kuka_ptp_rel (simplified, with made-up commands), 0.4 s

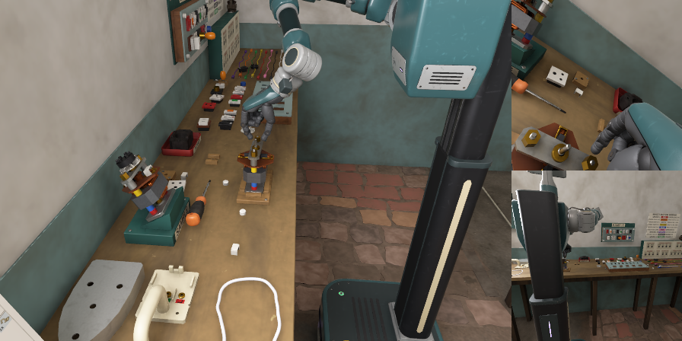R joints 102 19 -122 127 -131 81 -53, 432 8 937, 0 0 -100, 99 -16 0, 11, tips 15 29 124, 15 65 125, 7 43 73, -10 40 65, -21 39 59. Torso joints 731. Base. Camera 347 924 1375, 8 -86 -51, -100 -10 0

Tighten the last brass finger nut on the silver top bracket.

PTP_REL {A1 5.87, A2 11.45, A3 -9.06, A4 -0.57, A5 -9.33, A6 -39.10, A7 -42.26}
GRIP(7.8)
SET_thumb({thumb_x 0.4, thumb_y 3.7, thumb_z -0.5})
SET_index({index_x 0.7, index_y -3.3, index_z -0.4})
SET_middle({middle_x -0.5, middle_y 0.2, middle_z 1.0})
SET_ring({ring_x 0.1, ring_y -0.2, ring_z 1.0})
SET_torso({t1 2.5})
